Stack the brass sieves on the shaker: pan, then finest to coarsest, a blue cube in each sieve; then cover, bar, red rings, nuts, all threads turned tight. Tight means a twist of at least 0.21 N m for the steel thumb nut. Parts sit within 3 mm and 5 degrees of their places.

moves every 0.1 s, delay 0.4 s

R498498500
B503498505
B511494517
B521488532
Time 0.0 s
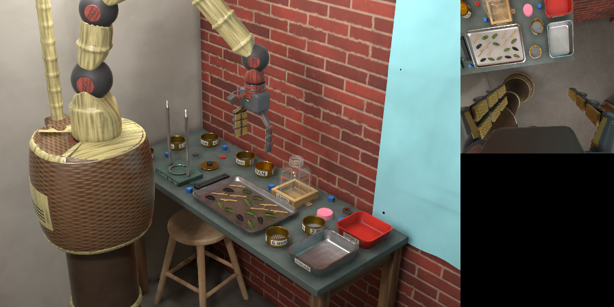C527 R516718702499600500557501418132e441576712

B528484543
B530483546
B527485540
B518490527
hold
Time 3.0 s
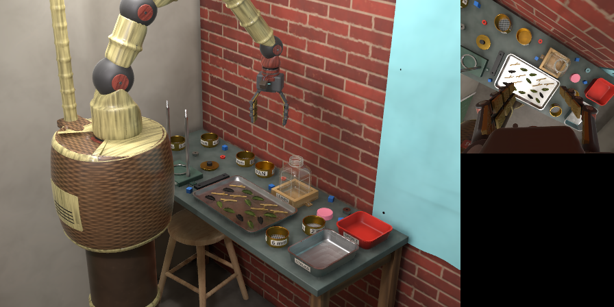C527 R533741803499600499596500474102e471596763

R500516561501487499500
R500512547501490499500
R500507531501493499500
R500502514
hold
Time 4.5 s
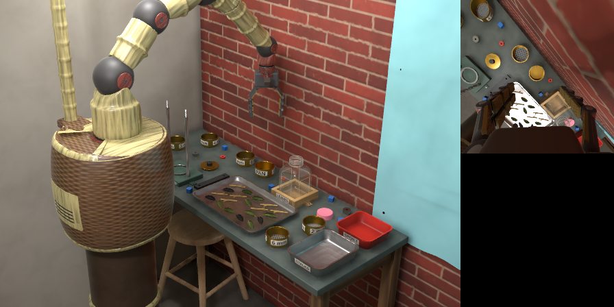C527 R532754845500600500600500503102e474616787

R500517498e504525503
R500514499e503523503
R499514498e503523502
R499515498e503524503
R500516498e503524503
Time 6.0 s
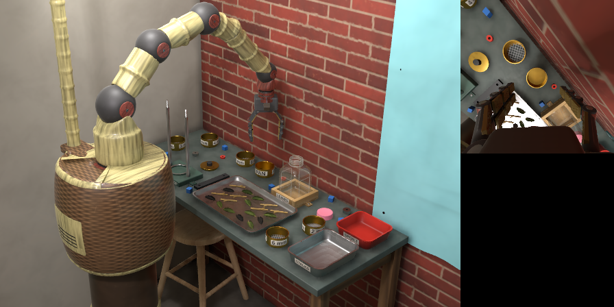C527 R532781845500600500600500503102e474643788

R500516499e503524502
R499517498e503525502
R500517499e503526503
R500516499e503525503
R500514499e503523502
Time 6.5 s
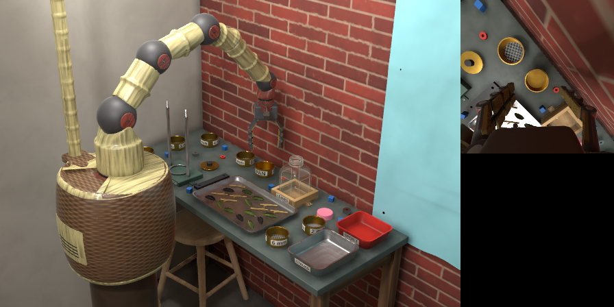C527 R532790845500600500600500503102e474652788

R500508499e502518501
hold
hold
hold
hold
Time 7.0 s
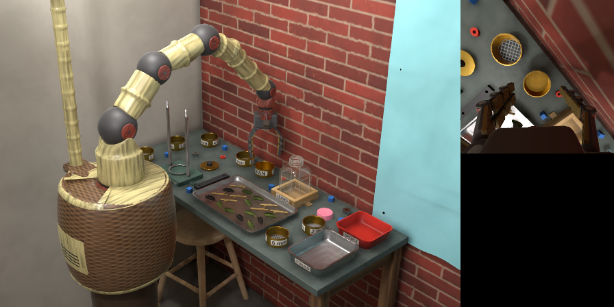C527 R532798845500600500600500503102e474661788

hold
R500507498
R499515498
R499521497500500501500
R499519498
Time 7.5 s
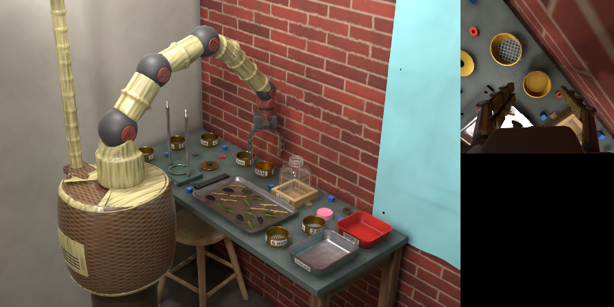C527 R532798845500600500600500503102e474661787

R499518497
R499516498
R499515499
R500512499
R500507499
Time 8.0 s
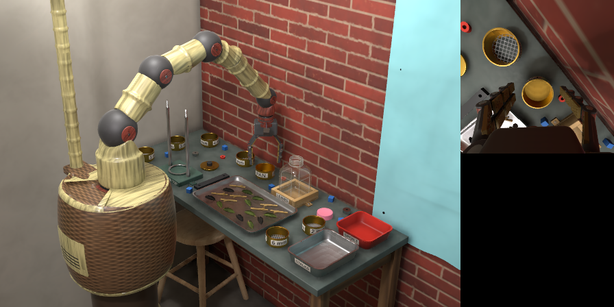C527 R532806845499600500600501503102e476666789

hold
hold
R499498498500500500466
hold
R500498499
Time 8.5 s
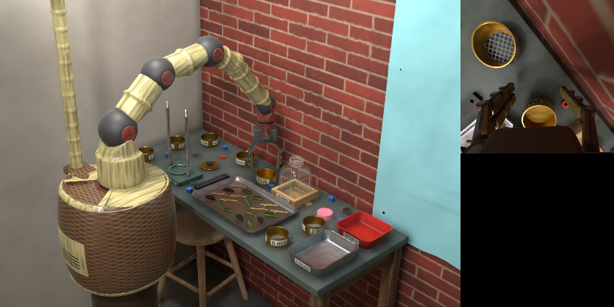C527 R532813845500600500600500503102e477671790

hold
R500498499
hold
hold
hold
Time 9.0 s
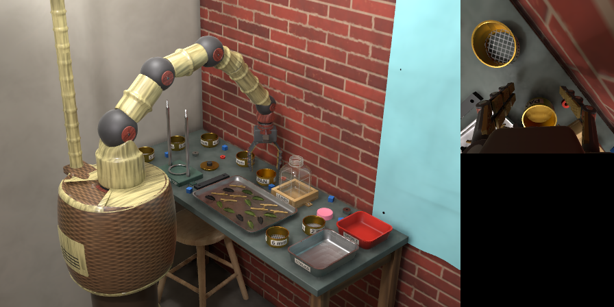C527 R532813845500600500600500503101e477671790

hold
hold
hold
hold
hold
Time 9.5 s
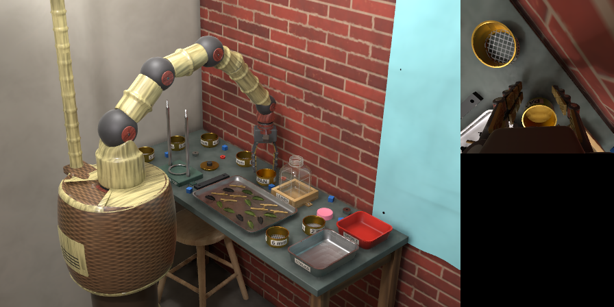C527 R532813845500600500600500503068e477671790

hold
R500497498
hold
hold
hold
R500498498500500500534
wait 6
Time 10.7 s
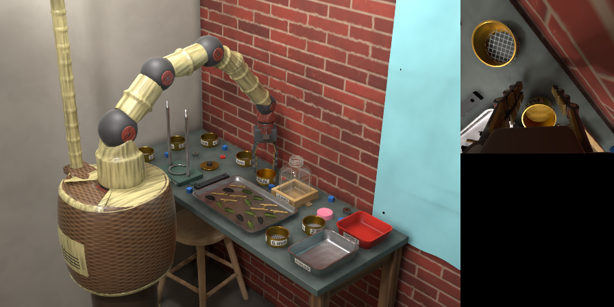C527 R532812844500600500600500503068e477670790

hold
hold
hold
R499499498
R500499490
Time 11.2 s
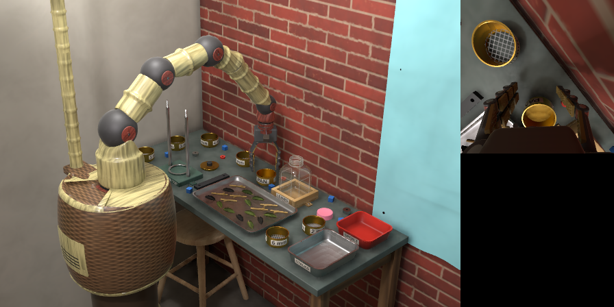C527 R532812844500600500600500503097e477670790

R500498479
R501498470
R501497467
R501499469
R501499474
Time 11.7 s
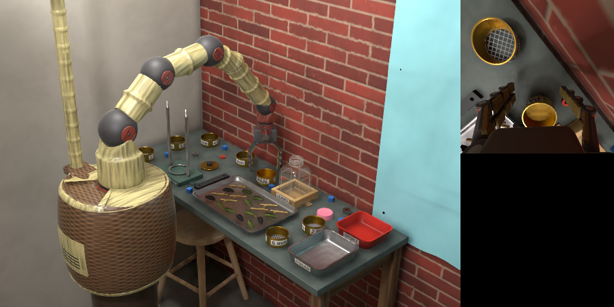C527 R532813841500600500600500503102e478669789

R501499484500500499500
hold
R499498498500500500500
hold
hold
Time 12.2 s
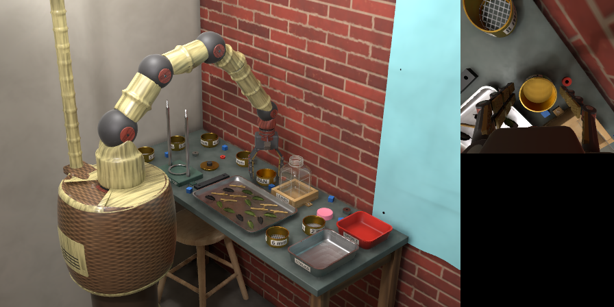C527 R533813828500600500600500503102e479664782

R499498499500500500466
hold
hold
R500499500
hold
hold
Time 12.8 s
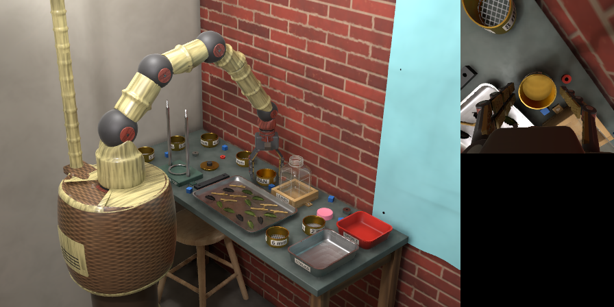C527 R533813827500600500600500503102e479664782

hold
hold
hold
hold
hold
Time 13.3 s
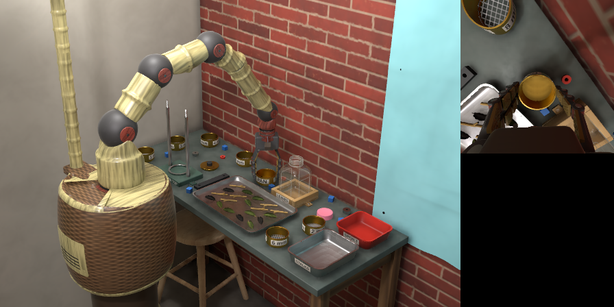C527 R533813828500600500600500503080e479664782

hold
R499487498
R498475498
R492464498
R481463495
R463469492
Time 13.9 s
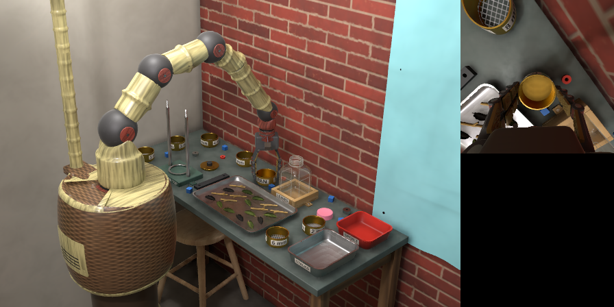C527 R533813828500600500600500503079e479664782

R448477488
R437486486
R434490485
R432493485
R432493485
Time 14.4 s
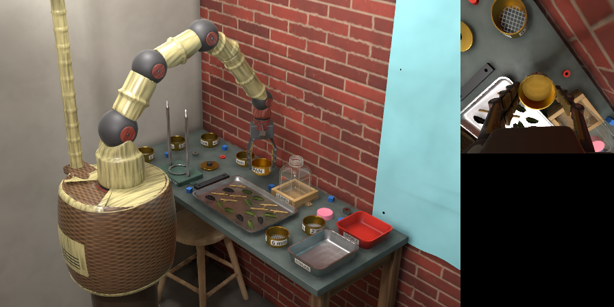C527 R523798825501600501600499503079e468648777

R432493485
R432493485
R432494486
R432495488
R431497493
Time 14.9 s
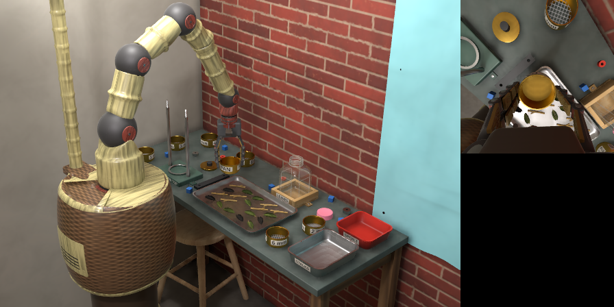C527 R493794819501600500600499503079e453637774

R430500497
R431504504
R433507510
R437511516
R444513519
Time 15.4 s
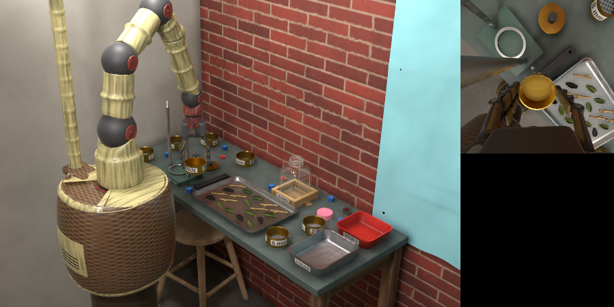C527 R459792813501600500600499503079e434629772

R458512518
R473508514
R487503507
hold
hold
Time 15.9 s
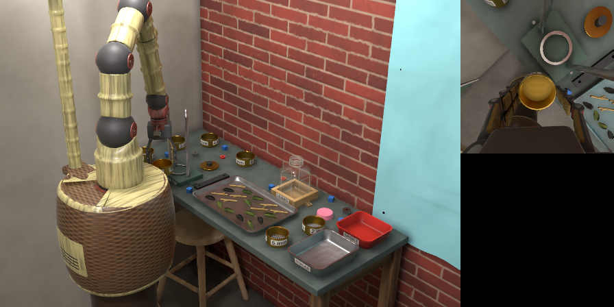C527 R426796818502600499600498503079e418630779

hold
hold
R500499500
R500499500
hold
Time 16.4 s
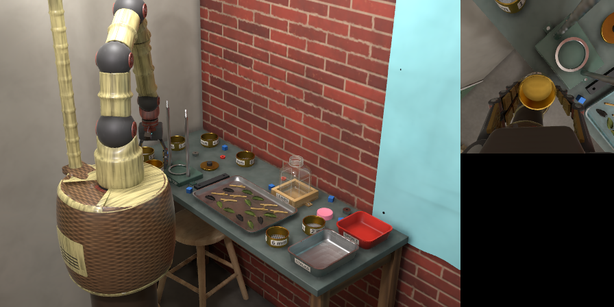C527 R419799822500600500600500503079e414632782

hold
hold
R510499506
R520500515
R530502523
R535503527
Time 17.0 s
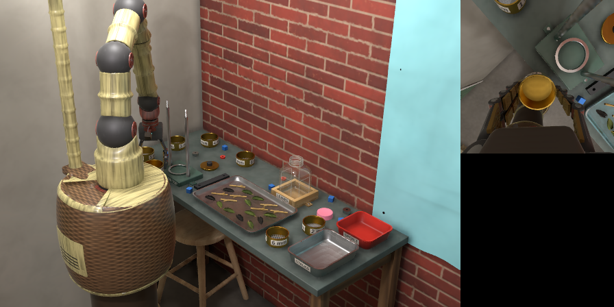C527 R419799822500600500600500503079e414633783

R537503529
R536501528
R530501523
R523500517
R512499509
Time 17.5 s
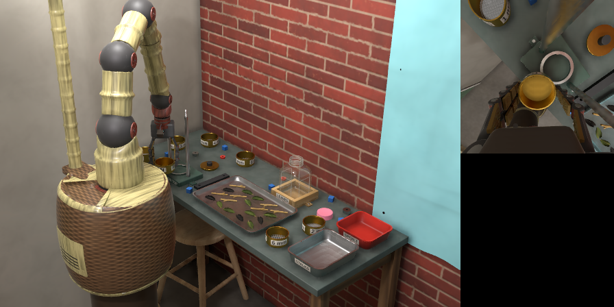C527 R433801834500600499600500503079e423638788

R504498502
R500498499
hold
hold
hold
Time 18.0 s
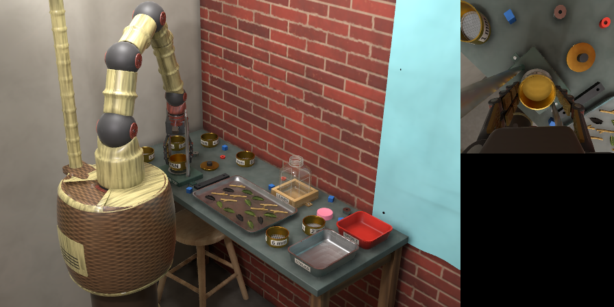C527 R443802842500600500600500503079e428641792

hold
R500497498
hold
hold
hold
R500504498
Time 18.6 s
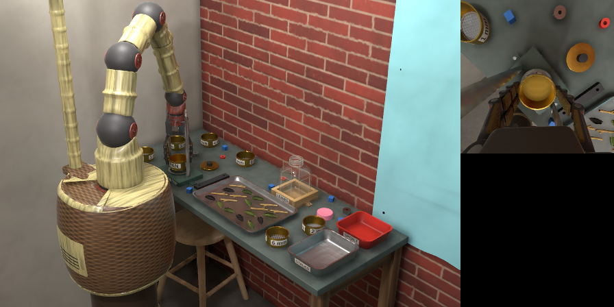C527 R443802842500600500600500503079e428641792

R500510498
R499512498
R500508500
R500504499
hold
hold
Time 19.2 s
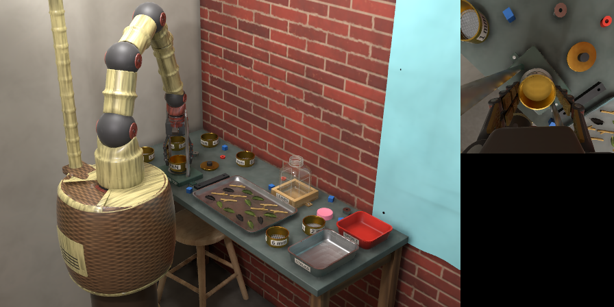C527 R443805841500600500600500503079e429644794

R500498499
hold
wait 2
R500498499500500500513
hold
hold
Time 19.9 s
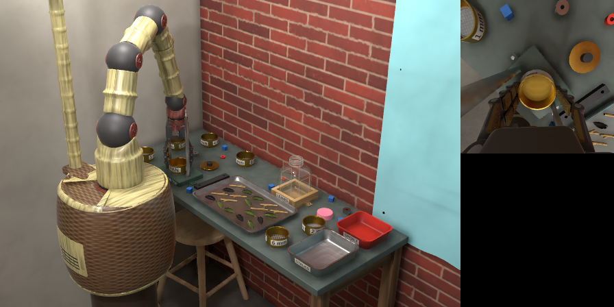C527 R443807842500600500600500503079e429644794

hold
hold
hold
hold
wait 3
R500487498
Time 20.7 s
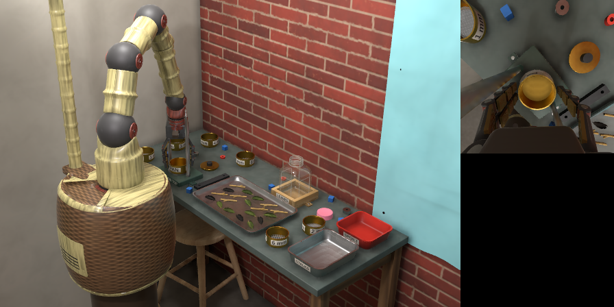C527 R443807842500600500600500503092e429644794

R500472498
R500451499
R499437498
R500427499
R500424499
R501424499
R500424499
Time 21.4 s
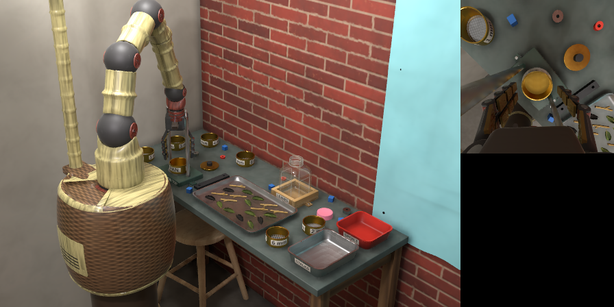C527 R443790842500600500600500503092e426633785

R500424499
R498426501499500500510
R492442509
R484465518
R477505527499500501500
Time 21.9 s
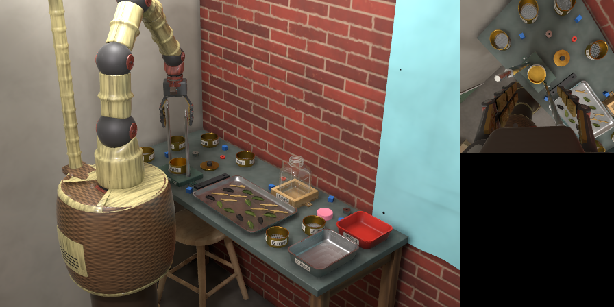C527 R443753841500600501600500503092e419617763

R473538532
R470558532
R469560532
R467559529
R466558528
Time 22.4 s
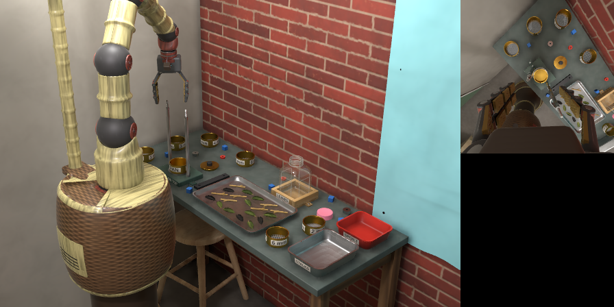C527 R435744851500600499600500504102e416616766

R464559527
R464558528
R464557527
R467552525502500501500
R474541518
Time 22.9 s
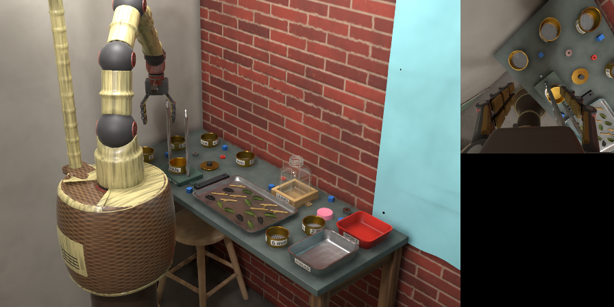C527 R419774867500600499600500503102e412633791

R482527512
R490512505
R496503501
hold
hold
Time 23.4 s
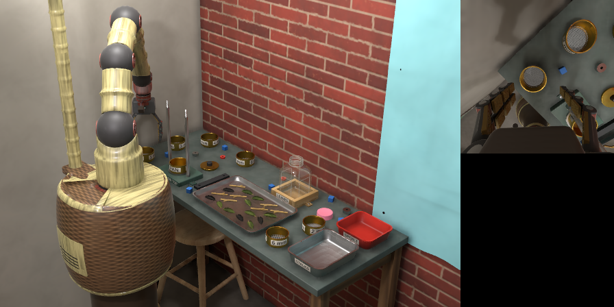C527 R404798878500600499600500503102e405650807

hold
R500507500
R499514500
R499519500
R499517501
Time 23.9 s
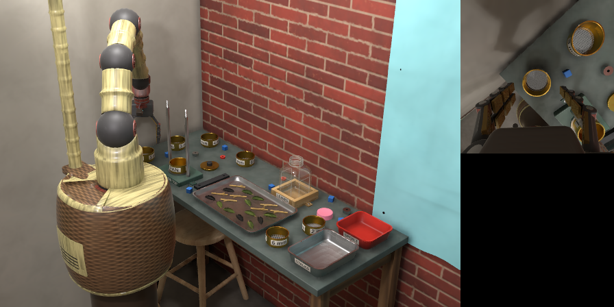C527 R403799879500600500600500503102e405651807

R499516500
R500515499
R500513499
R500511498
R500505499
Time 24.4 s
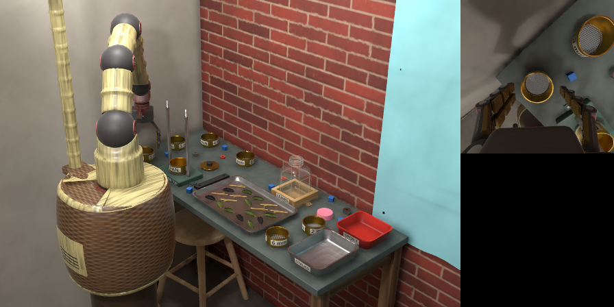C527 R403808879500600500600500503102e405657811

hold
R500498499
R500498499500500500466
hold
R500498499
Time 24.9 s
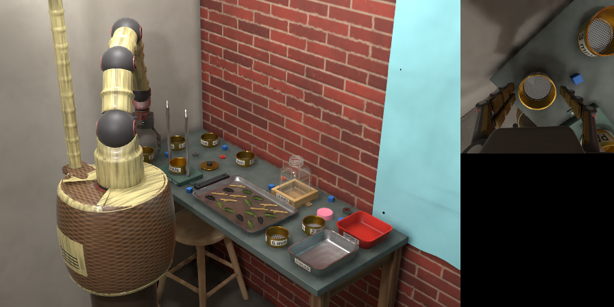C527 R403813879500600500600500503102e405660813

hold
hold
hold
hold
hold
hold
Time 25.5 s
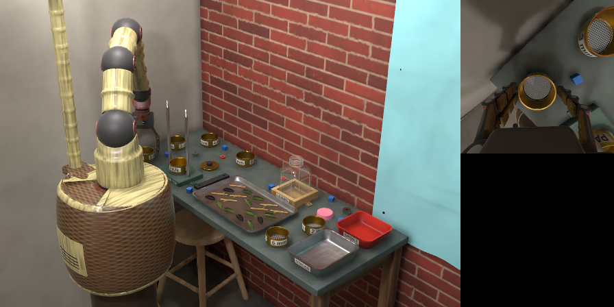C527 R403813879500600500600500503083e405661813

hold
hold
hold
R500486499
R500473498
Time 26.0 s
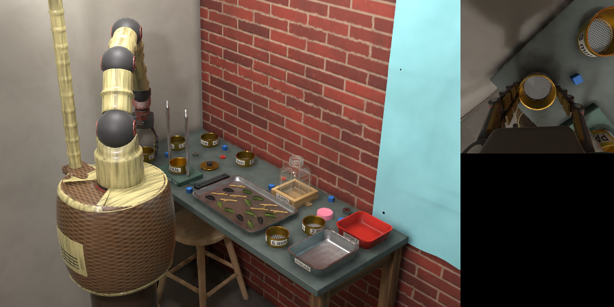C527 R403813879500600500600500503079e405661813

R502459493
R504454484
R509451471
R512451459
R515452449
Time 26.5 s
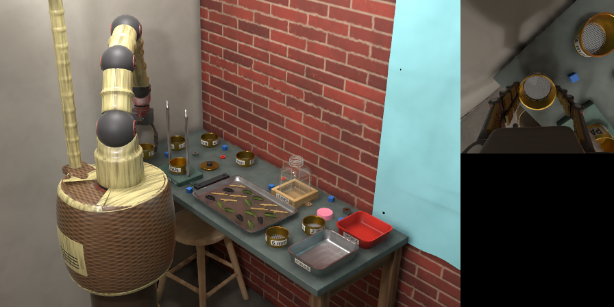C527 R403804879500600500600500503079e405654809

R517453445
R519453444
R520452446
R523448451
R527444458
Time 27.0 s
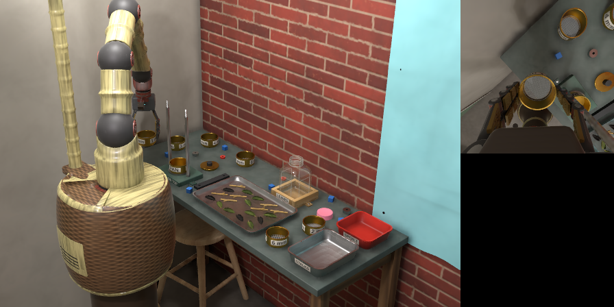C527 R410781859499600501600501503079e408632788

R532440470
R536439482
R540439499
R542444511
R540463517
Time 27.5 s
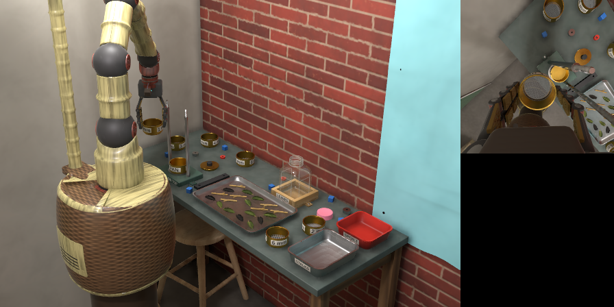C527 R422755837499600501600501504079e411615759

R535488515
R522518508
R509539503
R500551498
R499553498501500499500
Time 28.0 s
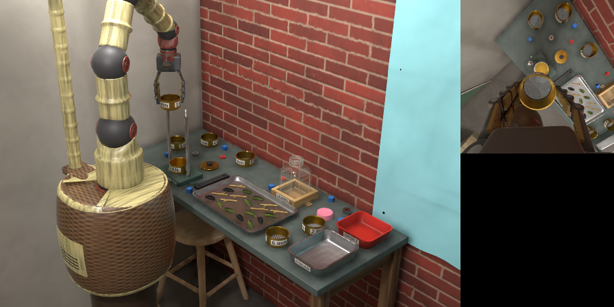C527 R441735841499600500600501503079e415612754

R499553499
R500553499
R500553499
R500553499
R499553499
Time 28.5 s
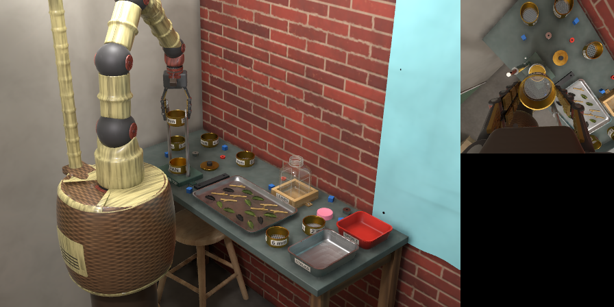C527 R443758842500600500600500503079e420619767

R499551499
R499542498
R500530498
R500515499
hold
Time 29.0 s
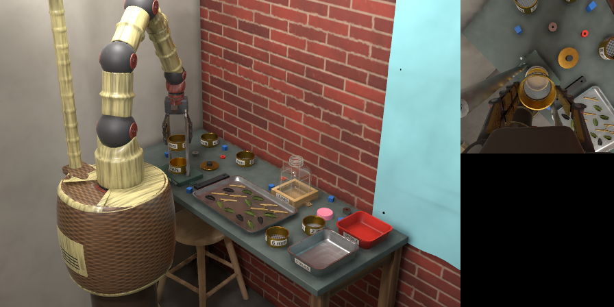C527 R443783842500600500600500503079e424628779

hold
hold
hold
R500504498
R500509498
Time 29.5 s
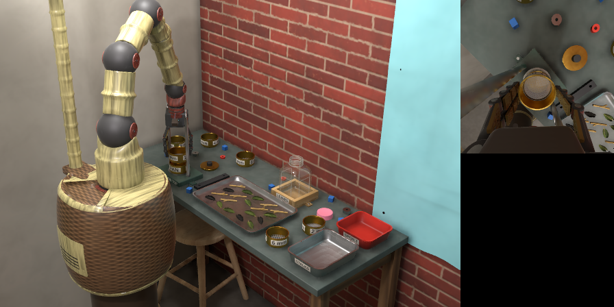C527 R443794842500600500600500503079e426636787

R500511498
R500508499
R500504499
hold
hold
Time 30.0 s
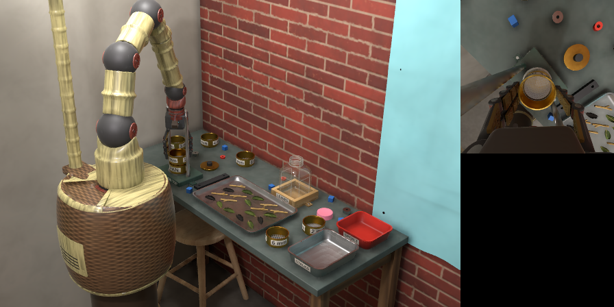C527 R443797842500600500600500503079e427637788

R500498499
hold
hold
hold
R500498498500500500513
hold
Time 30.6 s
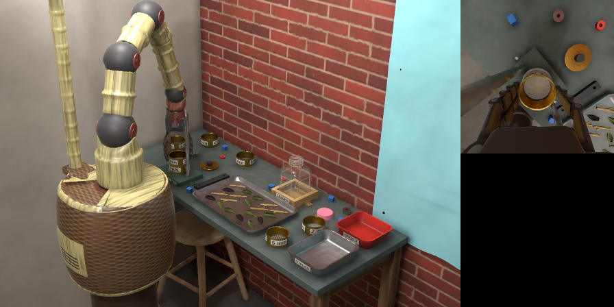C527 R443798842500600500600500503079e427639789

hold
hold
hold
hold
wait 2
R500487499
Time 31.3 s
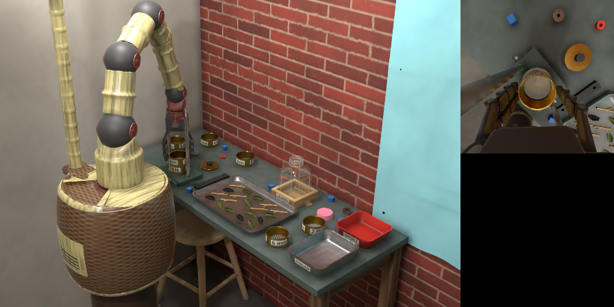C527 R443798842500600500600500503092e427639789

R500472499
R500451499
R499438497
R500427499
R500425499
R500424500
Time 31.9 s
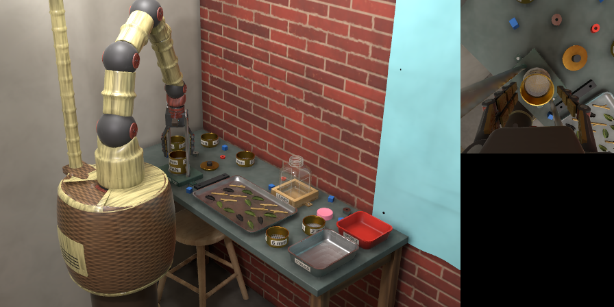C527 R443789842500600500600500503092e425633783

R500424499
R499424500
R497428503499502500460
R487454518499509500460
R478486533499516500460
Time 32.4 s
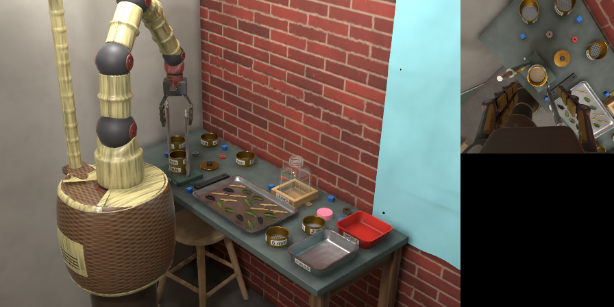C527 R443753842500600501600500503092e419617763

R476525541499521500500
R481548541500523501460
R486562535501523501462
R489564532502523500500
R490565530502523500500
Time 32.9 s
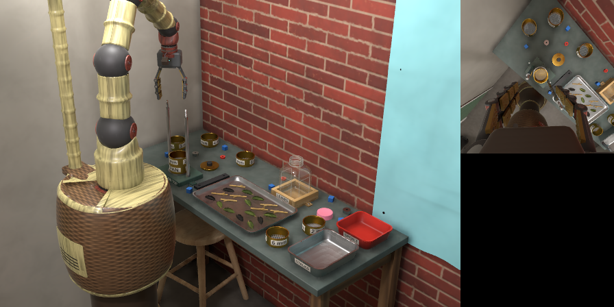C527 R436737853501600499599499485078e415615764

R491565530502523500500
R492566530501523500500
R492566531502522500500
R491565529502522500500
R492560526502520500500
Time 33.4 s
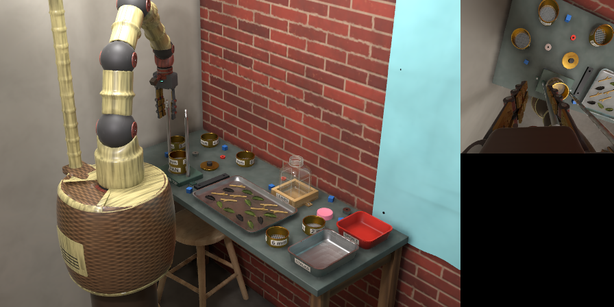C527 R430769870500600499585499447040e417633790

R494546520502516500500
R496531514502511500500
R498514506
R500504501501502501500
hold
